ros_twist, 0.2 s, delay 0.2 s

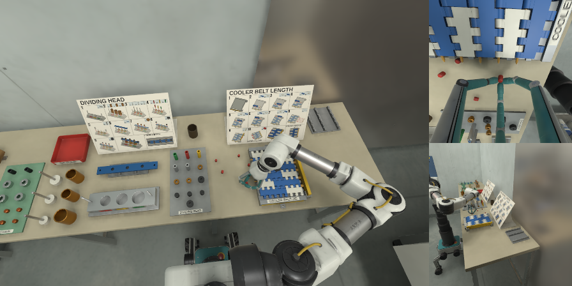R 375 -190 39, 0 25 -97, -88 46 12, 4, tips 0 -12 199, 7 6 199, -4 2 197. Base. Head -6 60. Camera 66 -18 994, 49 -4 -87, -10 -99 -1

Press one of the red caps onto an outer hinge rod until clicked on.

twist: {linear: {x: -0.002, y: -0.005, z: 0.000}, angular: {x: -1.16, y: -0.04, z: 0.13}}
gripper: {position: 0.000}
thumb: {thumb_x: 0.000, thumb_y: 0.006, thumb_z: -0.005}
index: {index_x: -0.009, index_y: -0.003, index_z: -0.006}
middle: {middle_x: 0.012, middle_y: -0.008, middle_z: -0.004}
cmd_vel: {linear: {x: 0.000, y: 0.000}, angular: {z: 0.00}}
head: {pan: 0.00, tilt: 0.00}
